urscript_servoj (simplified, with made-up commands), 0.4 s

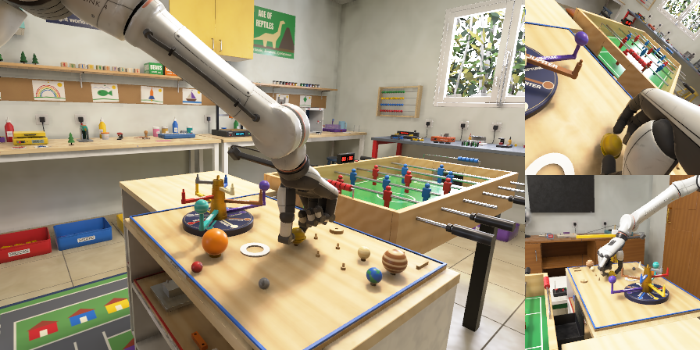R joints 22 43 83 36 40 -89, 752 -163 806, 0 1 -100, 92 38 1, 25, tips 23 34 154, 24 99 156, 9 62 105, -14 57 93, -30 55 84. Torso joints 452. Base. Camera 292 -677 1101, 56 80 -21, 82 -57 2
servoj([0.3757, 0.7497, 1.4516, 0.6368, 0.7062, -1.5592])
rq_move(209)
set_thumb([0.023, 0.034, 0.154])
set_index([0.024, 0.099, 0.156])
set_middle([0.009, 0.062, 0.105])
set_ring([-0.014, 0.057, 0.093])
set_little([-0.030, 0.055, 0.084])
set_torso([0.452])
set_base([0.000, 0.000, 0.0000])

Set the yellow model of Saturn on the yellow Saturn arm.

rq_move(226)
set_thumb([0.024, 0.040, 0.154])
set_index([0.024, 0.091, 0.157])
set_little([-0.030, 0.056, 0.084])
set_base([0.000, 0.000, -0.0001])
